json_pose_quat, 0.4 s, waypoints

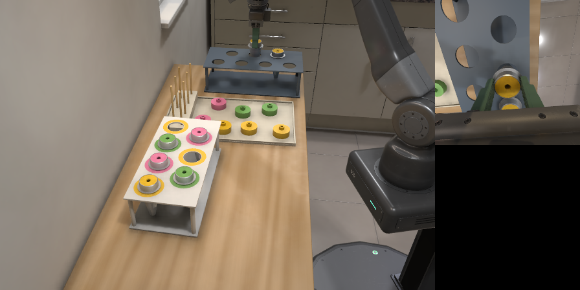R 350 -570 146, 0 0 -100, -29 -96 0, 41. Base. Camera 695 778 737, -12 -79 -60, -99 16 -1
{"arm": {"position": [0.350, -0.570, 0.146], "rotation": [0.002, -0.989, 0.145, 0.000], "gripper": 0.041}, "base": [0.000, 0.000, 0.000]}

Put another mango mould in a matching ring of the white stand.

{"arm": {"position": [0.361, -0.547, 0.227], "gripper": 0.031}}
